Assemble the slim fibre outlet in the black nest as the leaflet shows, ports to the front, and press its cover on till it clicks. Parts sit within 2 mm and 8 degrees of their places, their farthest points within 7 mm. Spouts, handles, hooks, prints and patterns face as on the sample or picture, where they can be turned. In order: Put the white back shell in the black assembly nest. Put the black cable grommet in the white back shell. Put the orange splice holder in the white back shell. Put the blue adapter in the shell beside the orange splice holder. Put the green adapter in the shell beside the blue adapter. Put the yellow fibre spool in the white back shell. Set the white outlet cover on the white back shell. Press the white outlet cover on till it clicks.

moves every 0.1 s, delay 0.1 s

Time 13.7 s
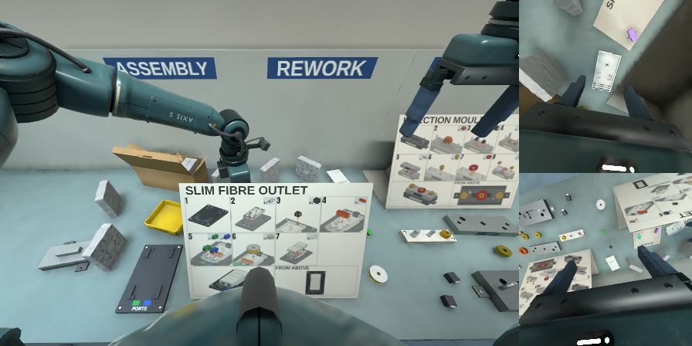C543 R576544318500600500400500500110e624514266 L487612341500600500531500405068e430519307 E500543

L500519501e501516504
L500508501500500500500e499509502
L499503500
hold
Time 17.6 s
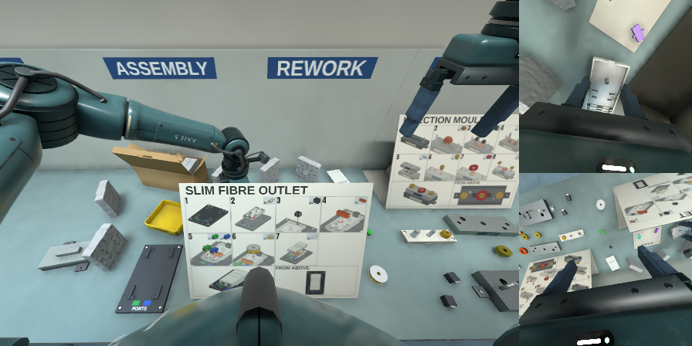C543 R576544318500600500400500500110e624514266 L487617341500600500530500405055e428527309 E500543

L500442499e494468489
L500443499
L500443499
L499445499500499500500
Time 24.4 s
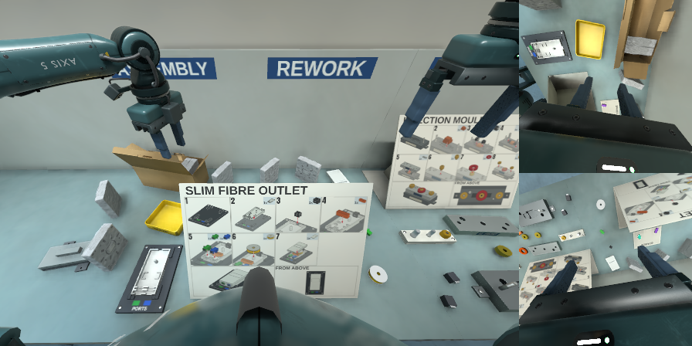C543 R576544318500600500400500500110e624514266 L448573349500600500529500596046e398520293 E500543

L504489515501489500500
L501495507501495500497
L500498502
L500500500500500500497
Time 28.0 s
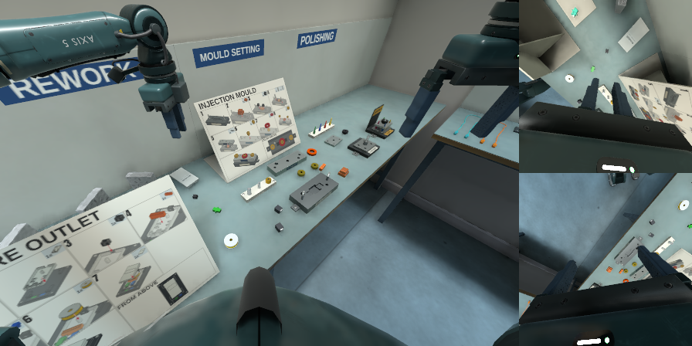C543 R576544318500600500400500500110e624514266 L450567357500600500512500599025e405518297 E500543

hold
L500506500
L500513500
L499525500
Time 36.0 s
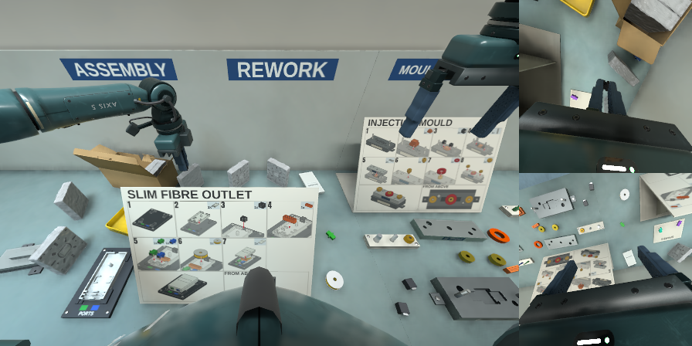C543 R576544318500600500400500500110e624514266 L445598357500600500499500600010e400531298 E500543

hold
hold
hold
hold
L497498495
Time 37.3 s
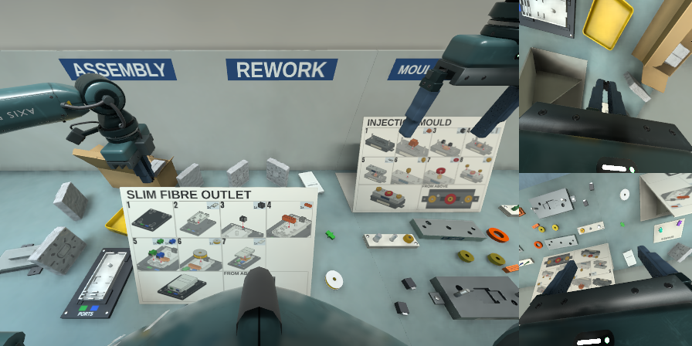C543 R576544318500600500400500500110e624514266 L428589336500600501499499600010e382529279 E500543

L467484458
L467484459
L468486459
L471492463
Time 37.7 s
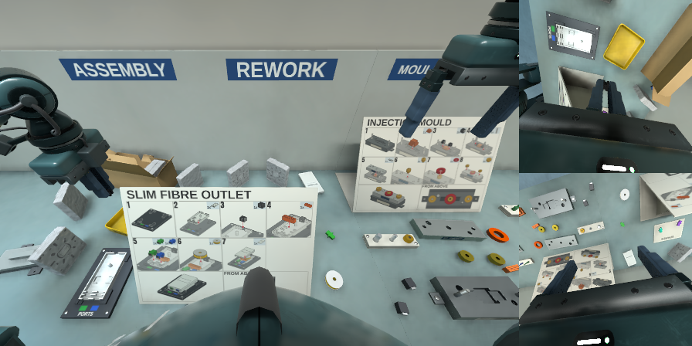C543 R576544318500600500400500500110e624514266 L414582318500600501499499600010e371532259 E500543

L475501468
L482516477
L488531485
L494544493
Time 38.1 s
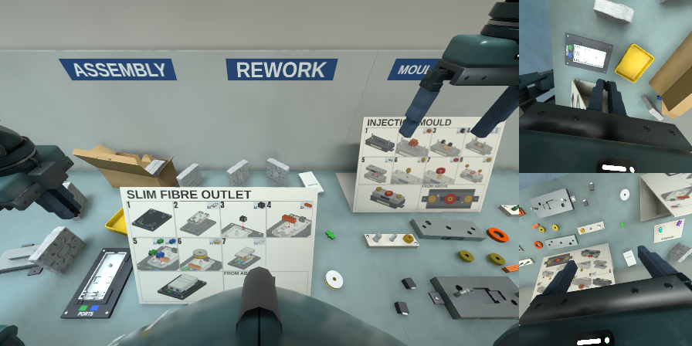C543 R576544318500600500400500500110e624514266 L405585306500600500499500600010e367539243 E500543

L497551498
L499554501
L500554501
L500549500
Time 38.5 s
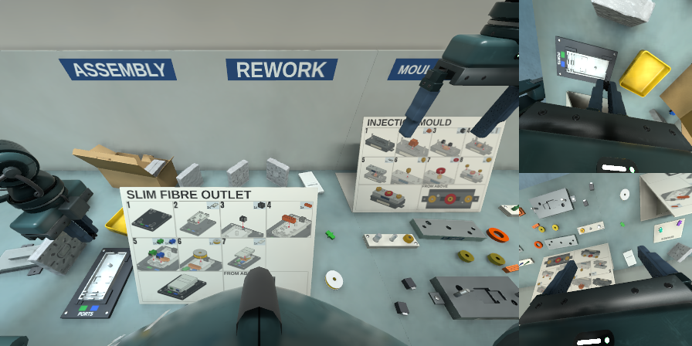C543 R576544318500600500400500500110e624514266 L404607305500600499500501600010e367541240 E500543

L500541500
L500529500
L500519500
L500508500
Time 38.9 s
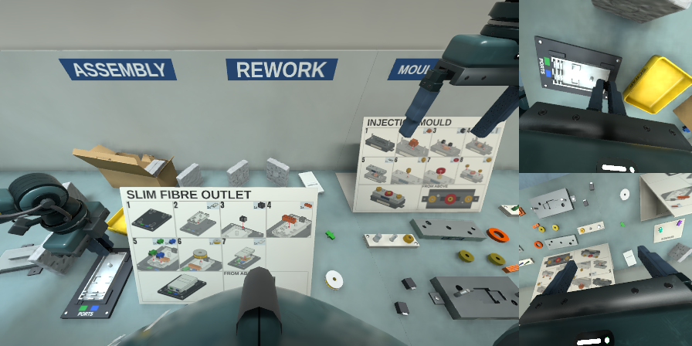C543 R576544318500600500400500500110e624514266 L404622305500600500499500600010e367543244 E500543

L500502500
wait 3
L502503502500500501500
L505506503
L505506502
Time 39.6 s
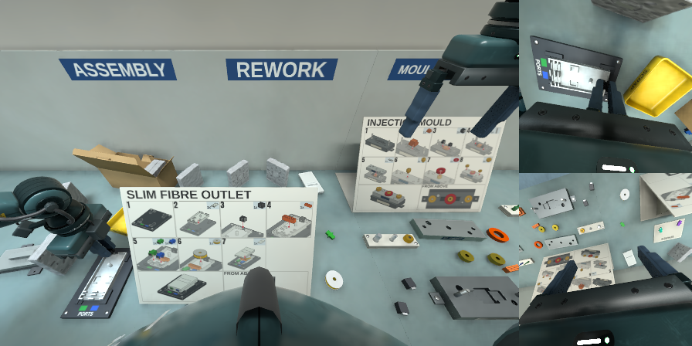C543 R576544318500600500400500500110e624514266 L404624306500600500499500600010e367543245 E500543

L503505501
L501504501
L501504501
L501505500
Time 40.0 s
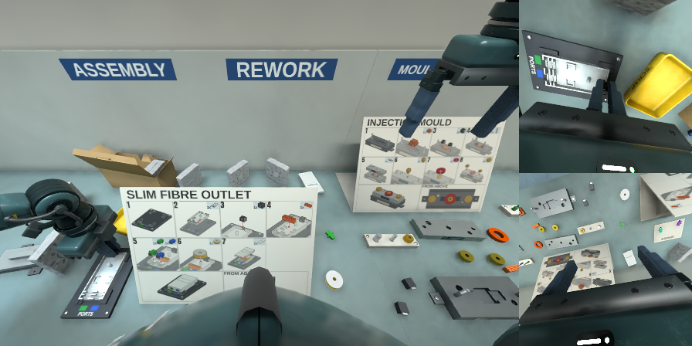C543 R576544318500600500400500500110e624514266 L406626306500600500499500600010e368543248 E500543

L501508500
L500511500
L500513500
L500516500
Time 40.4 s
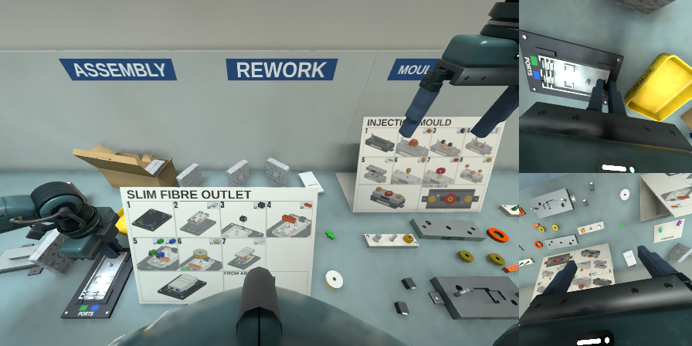C543 R576544318500600500400500500110e624514266 L406628307499600500499500600010e368543249 E500543

L500517500500501500504
L499516500
L499514499
hold
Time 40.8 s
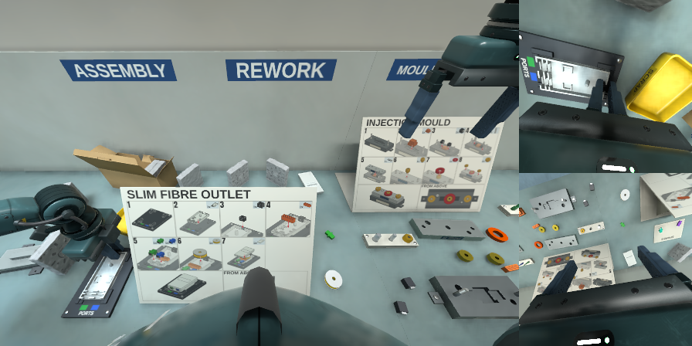C543 R576544318500600500400500500110e624514266 L406630307499600501500499600010e367544250 E500543

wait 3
L499517500
L499519500
L499520500
hold
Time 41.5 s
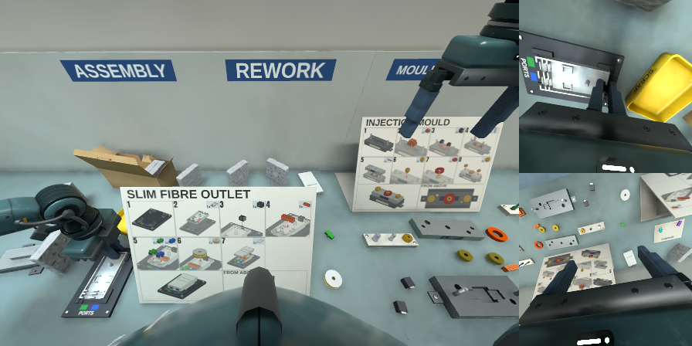C543 R576544318500600500400500500110e623514267 L405630307499600500500500600010e367544251 E500543

hold
L499510500
L500502500
L500500500
L500500500500500500510
L500500500500500500509
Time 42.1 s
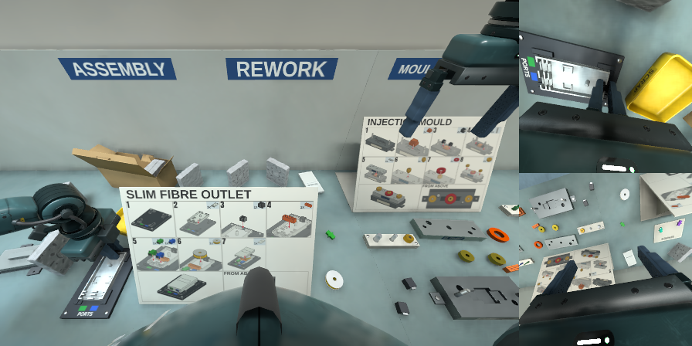C544 R576544318500600500400500500110e624514266 L406629306499600500500500600010e368544249 E500543

L500500500
hold
hold
L500498500
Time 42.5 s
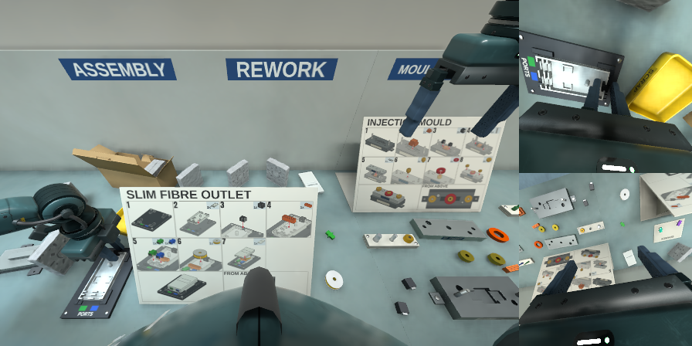C543 R576544318500600500400500500110e624514266 L406630306499600500500500600019e368544249 E500543

L500496500
L500493500
L500490500
L500488500
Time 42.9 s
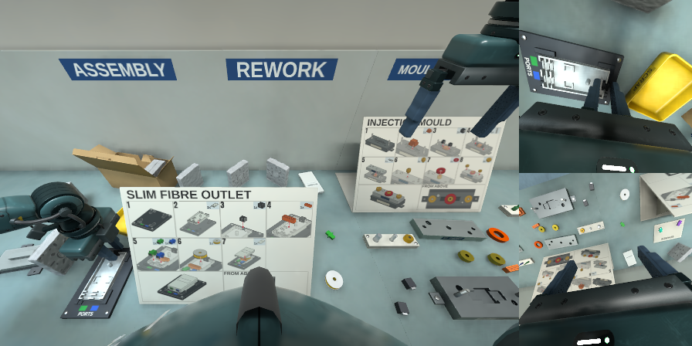C543 R576544318500600500400500500110e624514266 L406628306499600500500500600019e368544249 E500543

L500489500
L500492500
L500495500500500500494
L501500497
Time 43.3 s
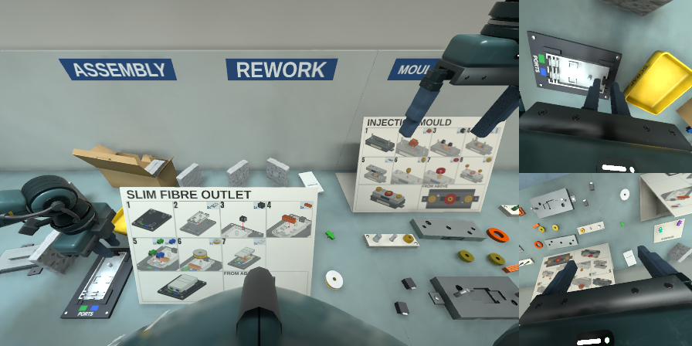C543 R576544318500600500400500500110e624514266 L406623306499600500500500600019e367543247 E500543

L501504494500500499494
L500506495500500499495
L500507498500500500497
L500509500500500500497
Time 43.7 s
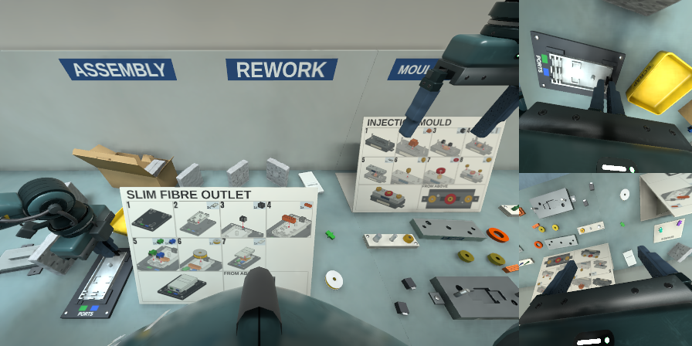C543 R576544318500600500400500500110e624514266 L406624305500600500500500600006e367543245 E500543

L500511500
L500511500
L500512499
L500515499
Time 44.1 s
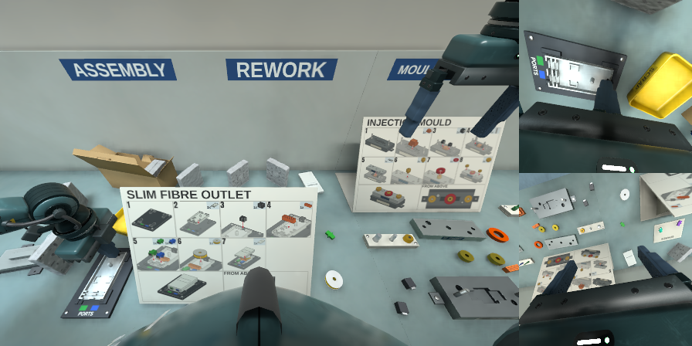C543 R576544318500600500400500500110e624514266 L406627305500600501500499600000e367544247 E500543

L500517499
hold
hold
L500512499
L500506499
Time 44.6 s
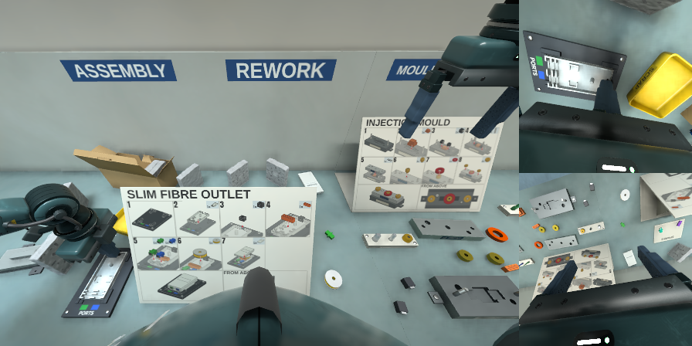C543 R576544318500600500400500500110e623514267 L406627306500600501500499600000e367544247 E500543

L500496499
L500487499
L500481500
L501484500
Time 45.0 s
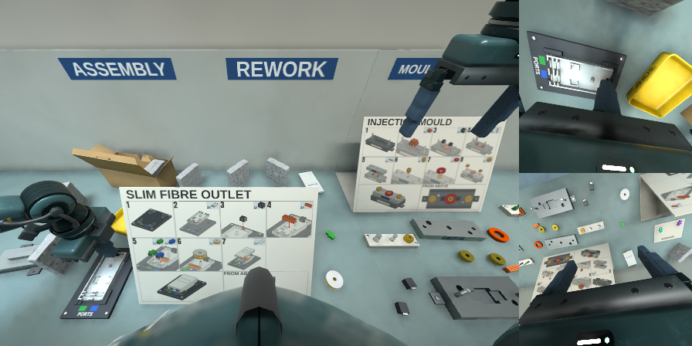C544 R576544318500600500400500500110e624514266 L406624304500600500500500600000e367543245 E500543

L500491501
hold
hold
hold
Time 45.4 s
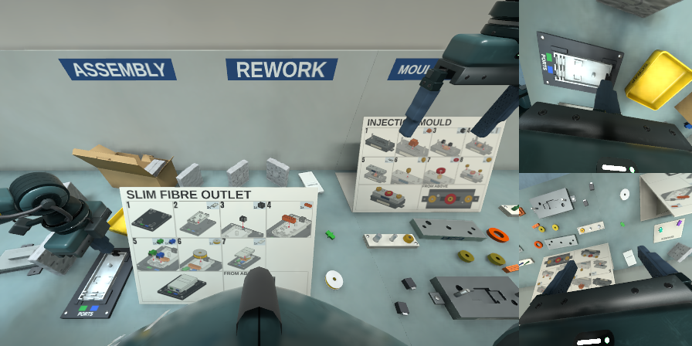C543 R576544318500600500400500500110e624514266 L406620305500600500500500600000e367543244 E500543

R505504499500502500460 L500495501500501500540
R511508498500505500460 L500488503500504500540
R521515496500509500460 L500476505500507500540
R530522494500512500460 L501466508500510500537
R538528492500515500460 L501457510500513500500
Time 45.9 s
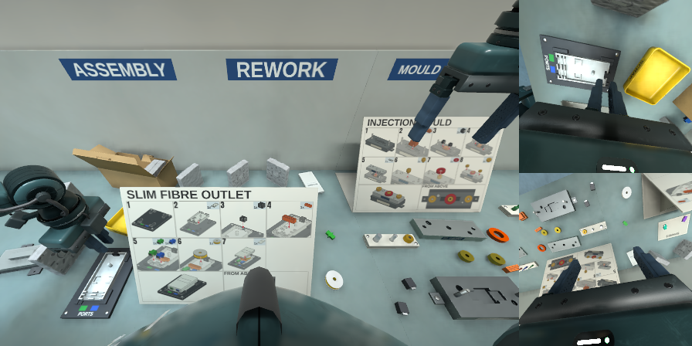C543 R580547317500600500400500507091e627517263 L406615306500600500505500600016e367542243 E500543

R543531491500517500460 L501451511500515500500
R546533491500519500460 L500448512500516500500
R546532491500519500460 L500448512500516500500e503489511
R545533491500519500500 L500448512500516500500e504487514
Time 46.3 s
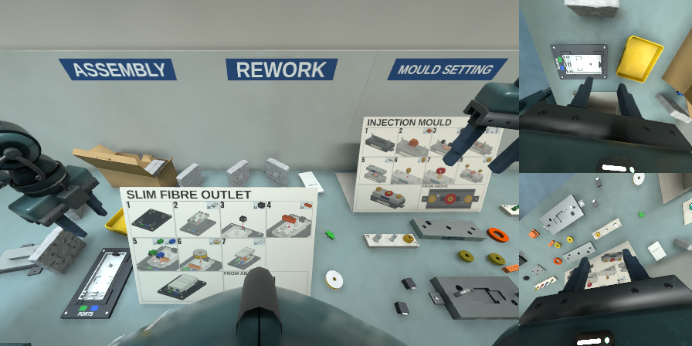C543 R598560314500600500405500531055e633529252 L406595310500600500526500597044e367540245 E500543

R545533491500519500500 L500449512500516500500e504486516
R545533491500519500500 L500449511500516500500
R545531492500518500500 L500449511500515500500
R545532491500518499500 L500454510500514500500
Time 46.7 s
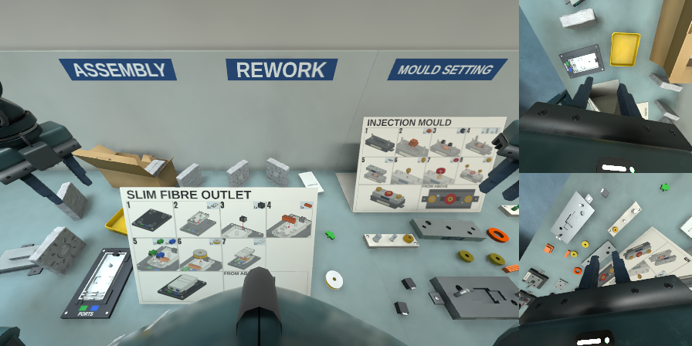C543 R617574310499600500417499556024e636539240 L406573315500600500548499588044e368535251 E500543

R545532491500518499500 L500461509500512500500
R545532491500519500500e498515485 L500473507500508500500
R545532491500519500500e499513488 L500483504500505500500
R545532492500519500500 L500492502
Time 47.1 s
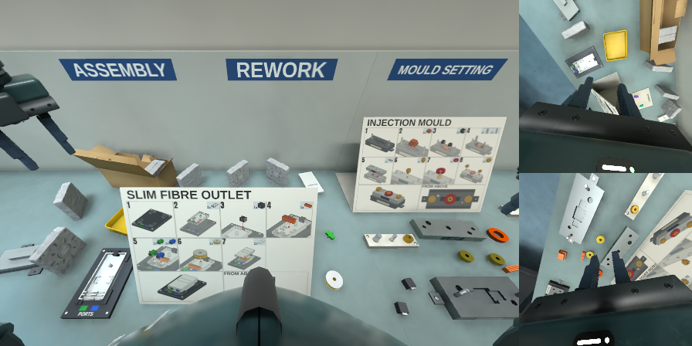C543 R636587306500600500435500576024e636545232 L406557319500600500562499578044e371530258 E500543

R545533491500518499500 L500497501500501500500
R545532491500519499500
R545532492500519500500
R543532492500518500500
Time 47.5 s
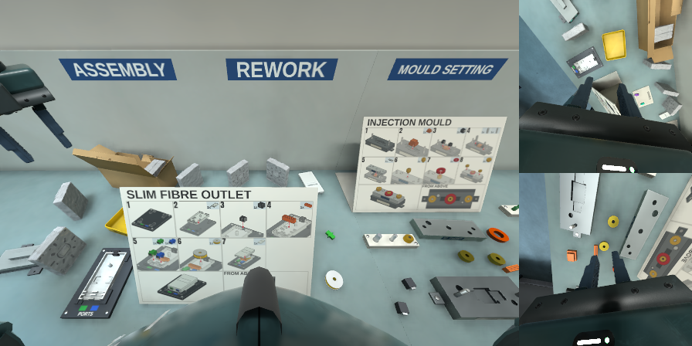C543 R655601302500600500458500591024e636547230 L406554319500600500564499577044e371529259 E500543

R540532493501516499500
R531528495501512499500
R522524496500509500500
R512518499500505500500
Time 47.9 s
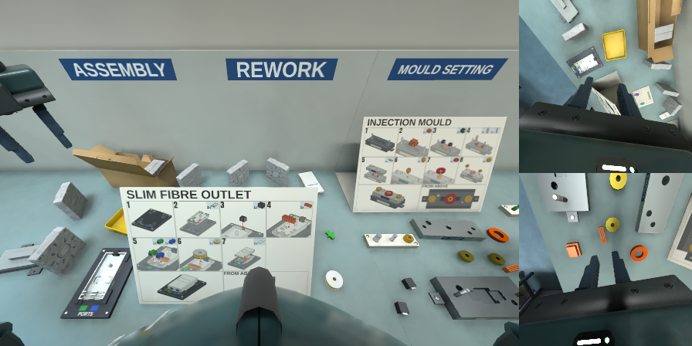C543 R672614299500600500480500598024e636545234 L406554319500600500564500577044e371529259 E500543

R505512500
hold
hold
R499500500
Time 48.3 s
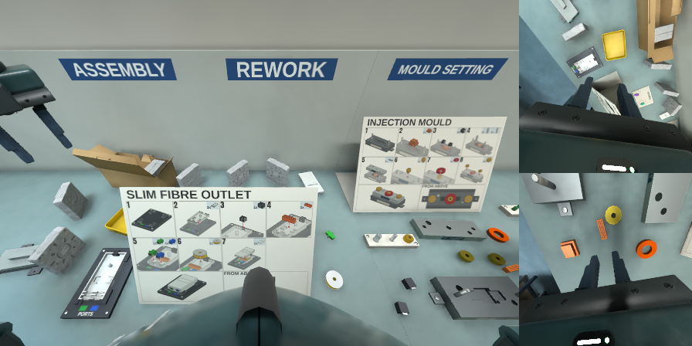C543 R675619298500600500484500599024e636544238 L406554319500600500564500577044e371529259 E500543

hold
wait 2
R497504500
R493508500
R489513499500499500500
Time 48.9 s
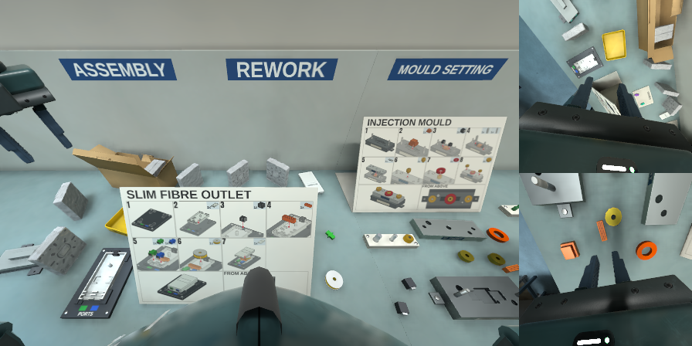C543 R674621298500600500484500599024e636544237 L406554319500600500564500577044e371529259 E500543

R486515499500498500500
R487513499500498500500
R491510500
R495506500
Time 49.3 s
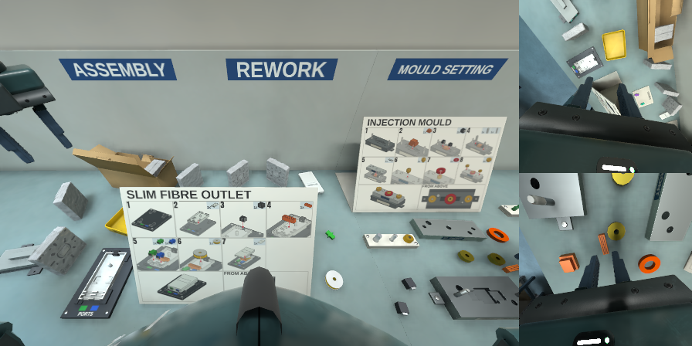C543 R669626298500600500482500598024e636544236 L406554319500600500564500577044e371529259 E500543

hold
R500500500500499500500
hold
hold
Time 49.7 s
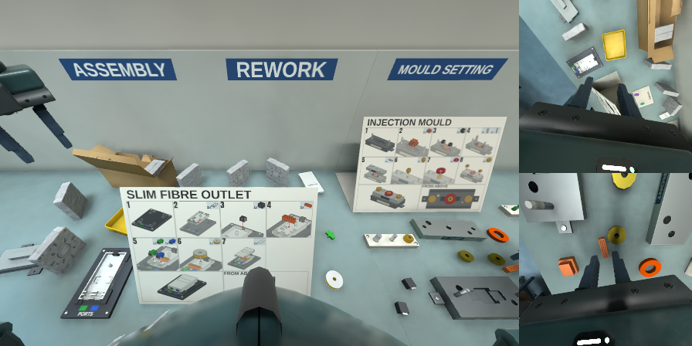C543 R668627298500600500481500598024e636544236 L406554319500600500564500577044e371529259 E500543

R500503500
R500507500
R500509500
R500509500
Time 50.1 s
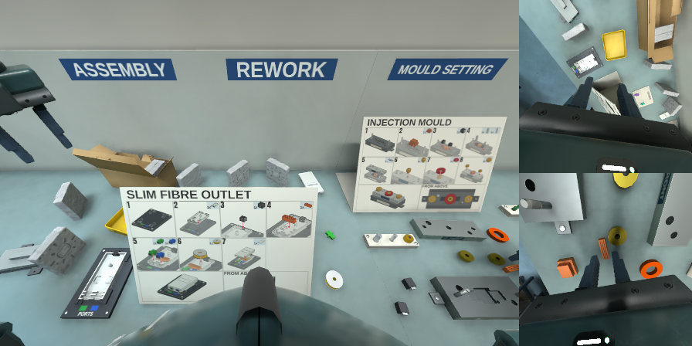C543 R668629298500600500481500598024e636544237 L406554319500600500564500577044e371529259 E500543

hold
hold
R500500500
R500500500500500500494
hold
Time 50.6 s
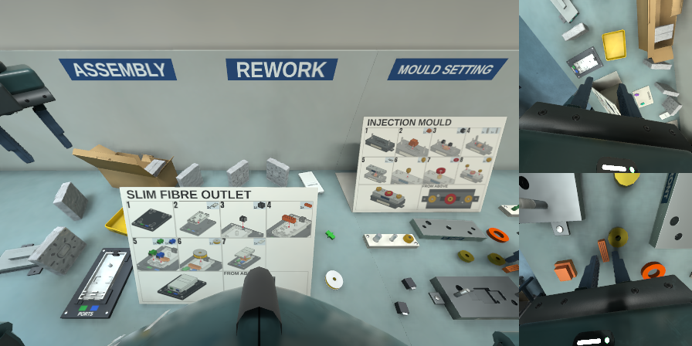C543 R668631298500600500481500598024e636544238 L406554319500600500564500577044e371529259 E500543

hold
R500500500500500500494
hold
R500500500500500500496
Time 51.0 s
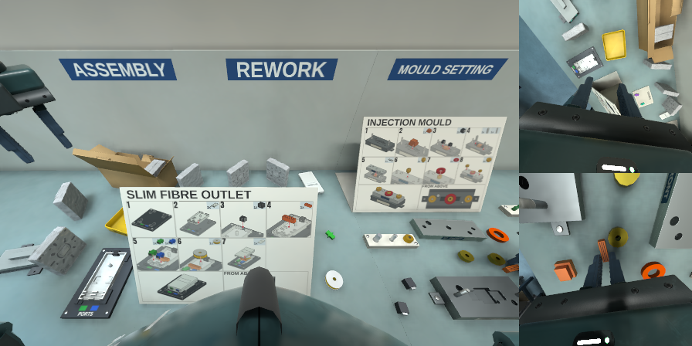C543 R668631298500600500481500598012e636544238 L406554319500600500564500577044e371529259 E500543

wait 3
R500500500500500500497
R500500500500500500497
R500500500500500500497
R500500500500500500497
R502499499500500500497
R505496499500500500497
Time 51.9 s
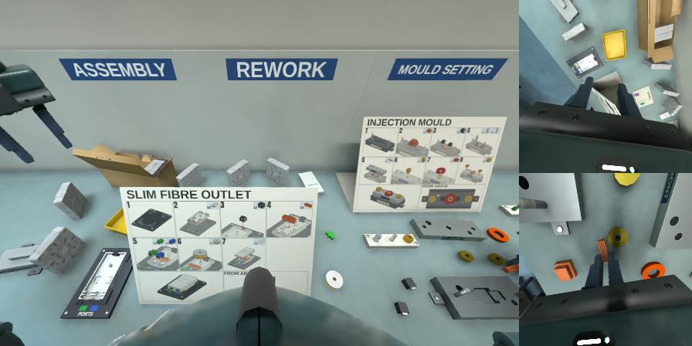C543 R668631298500600500481500598010e636544238 L406554319500600500564500577044e371529259 E500543

R508494499500500500497
R509493499500500500497
R507491499500500500497
R504488500500501500497
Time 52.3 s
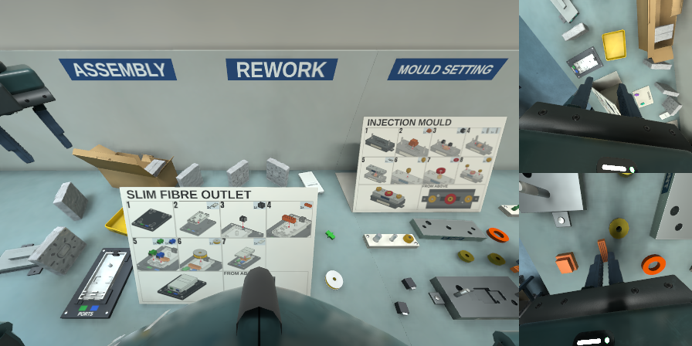C543 R671628298500600500481500598010e636544238 L406554319500600500564500577044e371529259 E500543

R501480500500503500497
R500470500500507500497
R500460500500512500497
R500452499500518500500
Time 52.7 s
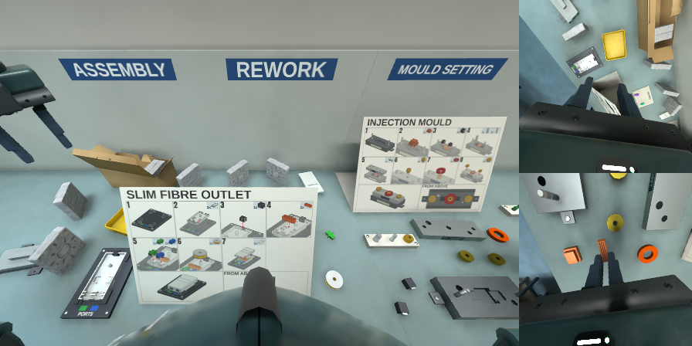C543 R672618298500600500488500599010e636544235 L406554319500600500564500577044e371529259 E500543

R499448499500522500500
R500446500499524500500
R500450500499524500500
R500456500499522500500
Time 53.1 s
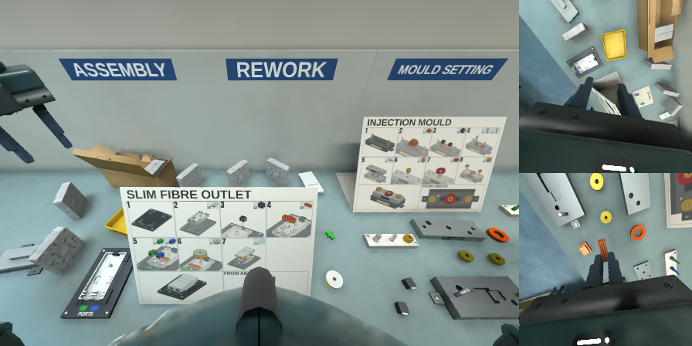C543 R672596298500600500520500598010e636545231 L406554319500600500564500577044e371529259 E500543

R500465500500517500500
R500476500500511500497
R500487500500506500497
R500495500500502500497
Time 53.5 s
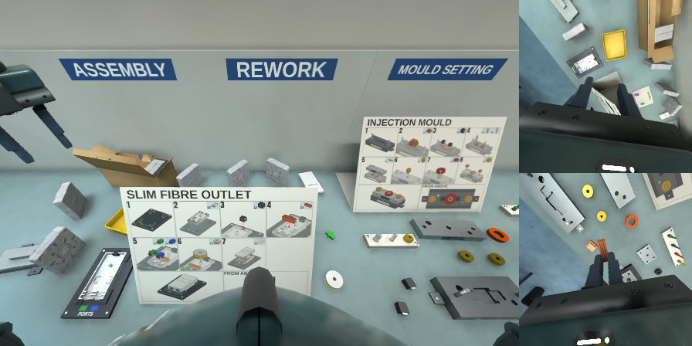C543 R672583297501600500541499591010e636544232 L406554319500600500564500577044e371529259 E500543

R500499500500501500497
R500500500500500500497
R500501501500500500497
R499501501500500500497
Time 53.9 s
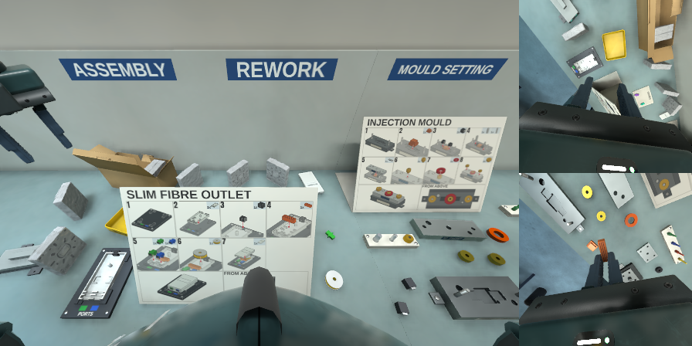C543 R672582297501600500542499591010e636543232 L406554319500600500564500577044e371529259 E500543

R499500500499500500497
R500500500500499500497
R500500500500499500497
R500500500500500501497
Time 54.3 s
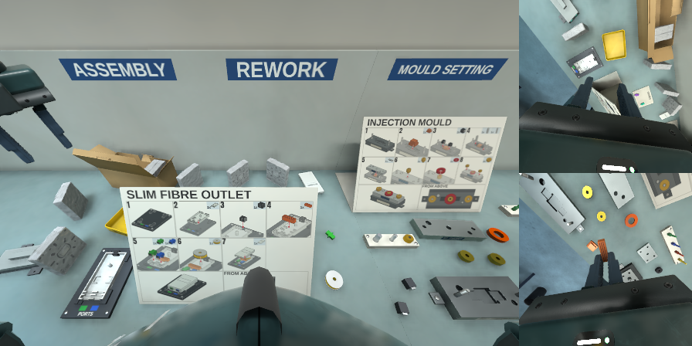C543 R672582298501600500542500591010e636543233 L406554319500600500564500577044e371529259 E500543

R500500500500500500497
R500500500500500500497 B499502502
R500500500500500500497 B498507508
R500499500500500500497 B496515517
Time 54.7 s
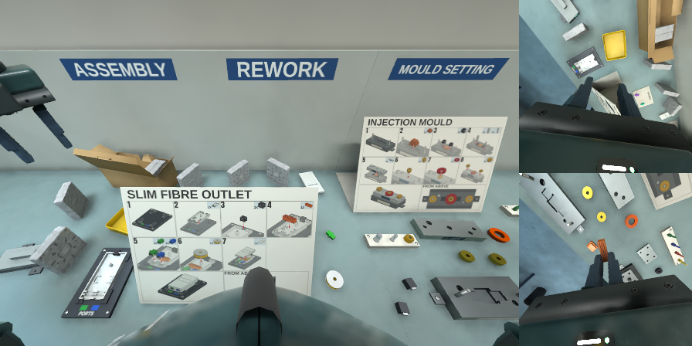C544 R672583297500600500542500591010e636543232 L406554319500600500564500577044e371529259 E500543

R499498500500500500497 B493522526
R498498500500500500497 L498501499500500500500 B491528533
R499499499500500500497 B490532537
R500500499500500499497 B489533538
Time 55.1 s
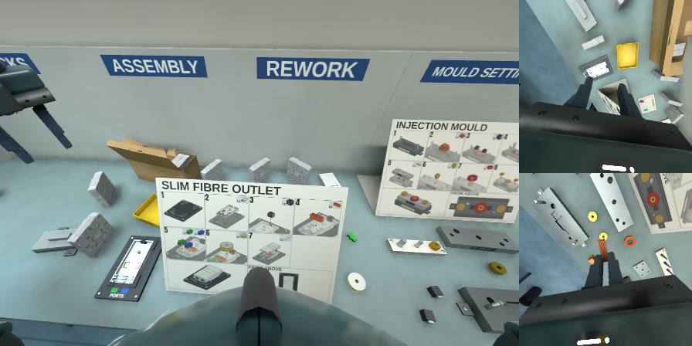C543 R672582298500600500542500591010e638543232 L406554319500600500564500577044e374529261 E500543

R500500500500500499497 B489532537
R500500500500500500497 L500500500 B490529534
R500501500500500501497 B492524529
R500501500500500500497 B495518521
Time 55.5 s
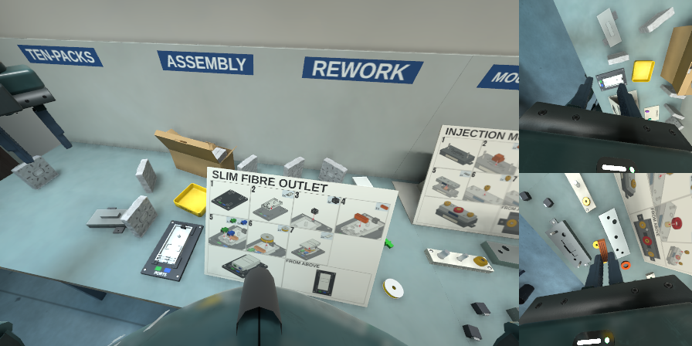C543 R672582298500600500542500591010e638543232 L406554319500600500564500577044e373529261 E500543

R501501500500500500497 B497510512
R502501500500500500497 B500505506
R502501500500500501497 B502506508
R501501500500500500497 B505514517
